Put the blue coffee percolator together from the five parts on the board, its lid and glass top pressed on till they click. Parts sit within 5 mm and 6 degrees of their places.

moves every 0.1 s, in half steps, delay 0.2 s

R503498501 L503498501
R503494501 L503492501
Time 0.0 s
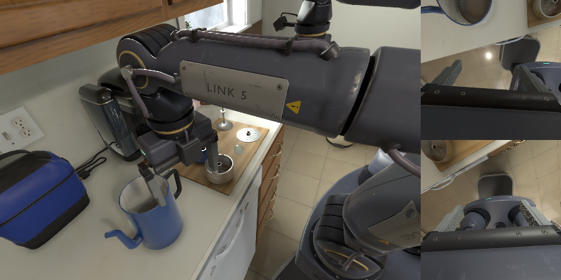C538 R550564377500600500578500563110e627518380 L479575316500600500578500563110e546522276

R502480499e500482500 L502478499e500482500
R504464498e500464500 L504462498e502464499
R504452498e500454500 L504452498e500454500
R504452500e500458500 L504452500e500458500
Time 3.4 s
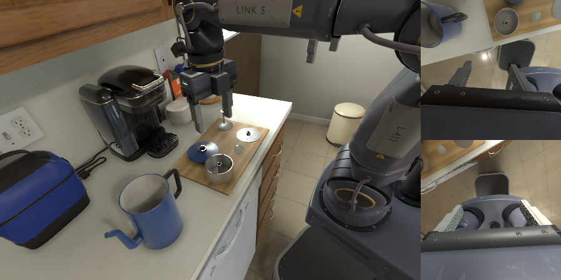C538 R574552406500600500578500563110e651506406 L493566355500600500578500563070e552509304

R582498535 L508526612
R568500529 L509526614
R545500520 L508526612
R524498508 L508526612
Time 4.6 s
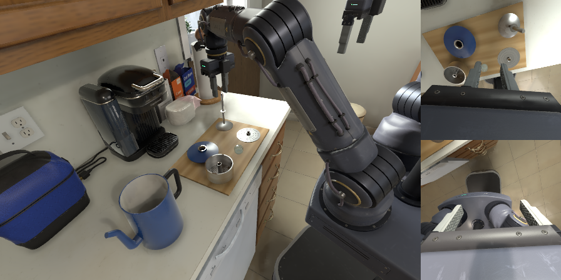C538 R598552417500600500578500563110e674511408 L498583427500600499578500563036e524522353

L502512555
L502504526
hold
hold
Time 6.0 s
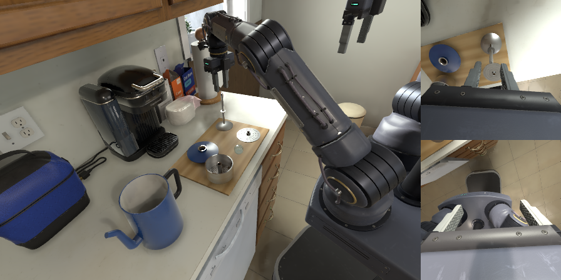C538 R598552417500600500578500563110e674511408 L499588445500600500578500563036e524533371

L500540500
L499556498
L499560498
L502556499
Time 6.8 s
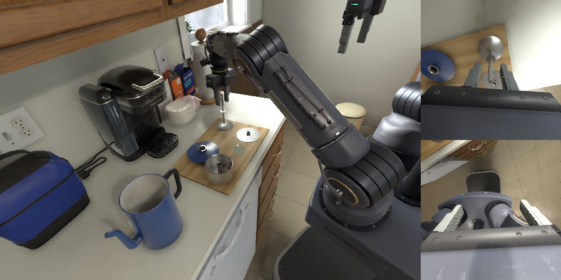C538 R598552417500600500578500563110e674511408 L499604446500600500578500563036e522535371

L501496497500500500464
hold
L502498499
hold
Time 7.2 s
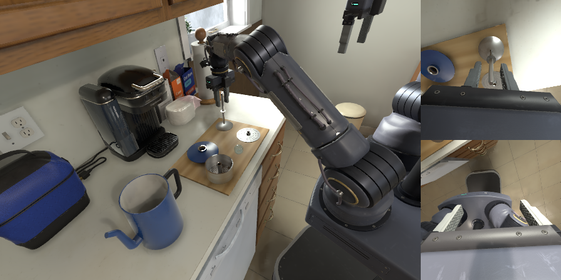C538 R598552417500600500578500563110e674511408 L499605446500600500578500563036e521535371

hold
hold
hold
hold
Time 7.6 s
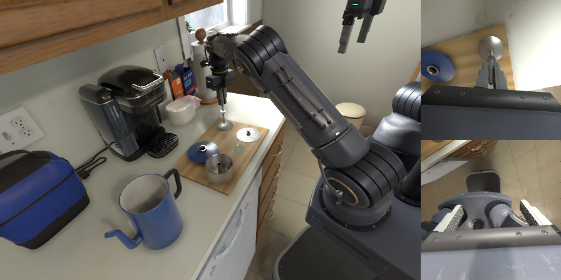C538 R598552417500600500578500563110e674511408 L499605446500600500578500563008e522535372

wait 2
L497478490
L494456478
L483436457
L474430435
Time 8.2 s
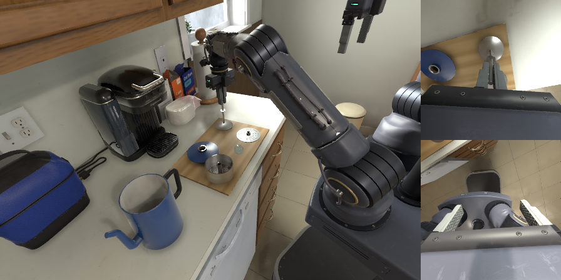C538 R598552417500600500578500563110e674511408 L498602445500600500578500563008e522535371

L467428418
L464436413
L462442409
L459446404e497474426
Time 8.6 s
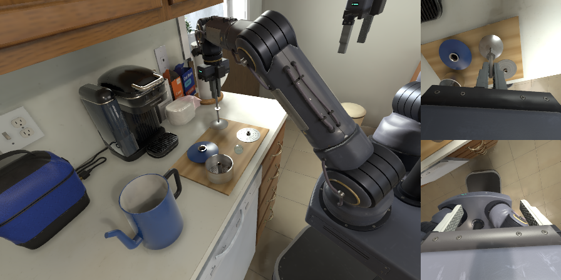C538 R598552417500600500578500563110e674511408 L492588431500600500578500563008e522527360

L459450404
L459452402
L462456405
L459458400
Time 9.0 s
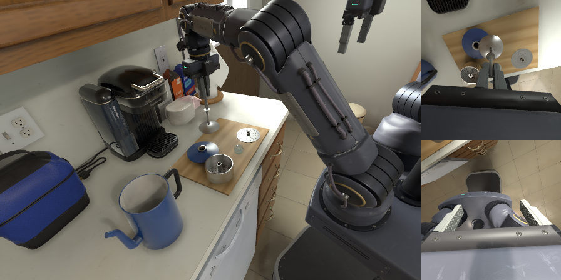C538 R598552417500600500578500563110e674511408 L484577412500600500578500563008e522521345

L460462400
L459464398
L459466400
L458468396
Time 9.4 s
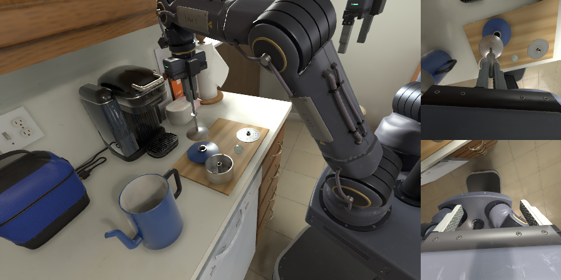C538 R598552417500600500578500563110e674511408 L475569391500600500578500563008e524517332

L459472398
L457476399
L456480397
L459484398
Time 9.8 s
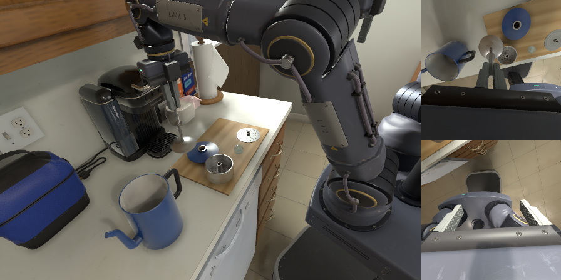C538 R598552417500600500578500563110e674510408 L467564373500600500578500563008e527515324

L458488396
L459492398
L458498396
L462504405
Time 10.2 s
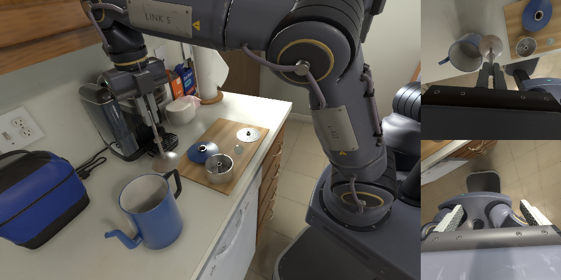C538 R598552417500600500578500563110e674510408 L456560349500600500578500563008e527516319

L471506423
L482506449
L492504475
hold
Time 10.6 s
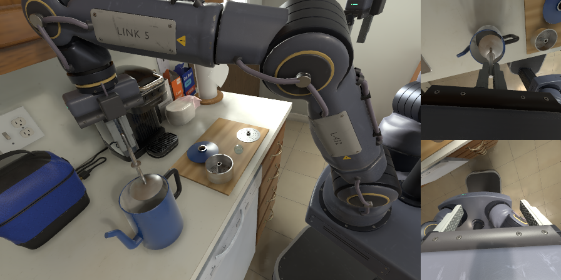C538 R598552417500600500578500563110e674510408 L448562331500600500578500563008e524518316

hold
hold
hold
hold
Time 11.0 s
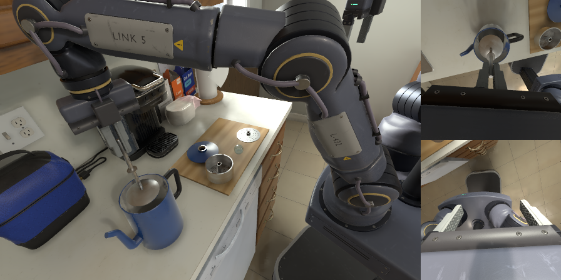C538 R598552417500600500578500563110e674510408 L447562329500600500578500563008e523519316

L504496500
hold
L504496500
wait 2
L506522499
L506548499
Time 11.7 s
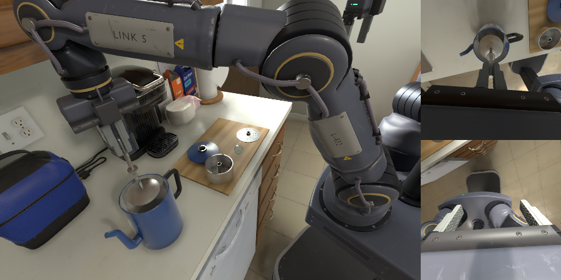C538 R598552417500600500578500563110e674510408 L447562329500600500578500563008e523518316

L506578499
L503598501
L503608501
L504606498
